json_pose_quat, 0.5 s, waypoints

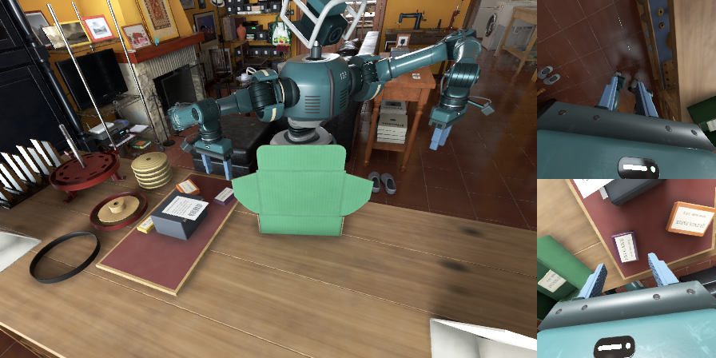R 231 -452 973, 0 0 -100, -78 -62 0, 73. L 440 218 1013, -1 0 -100, 26 -97 0, 32. Base. Camera 956 -518 1450, -77 25 -59, 35 93 -6
{"right": {"position": [0.231, -0.452, 0.973], "rotation": [0.001, 0.900, -0.435, 0.002], "gripper": 0.073}, "left": {"position": [0.440, 0.218, 1.013], "rotation": [0.001, 0.991, 0.132, -0.004], "gripper": 0.032}, "base": [0.000, 0.000, 0.000]}

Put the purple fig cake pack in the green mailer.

{"right": {"position": [0.232, -0.449, 0.878], "rotation": [0.002, 0.900, -0.436, 0.002]}, "left": {"position": [0.440, 0.218, 1.014]}}
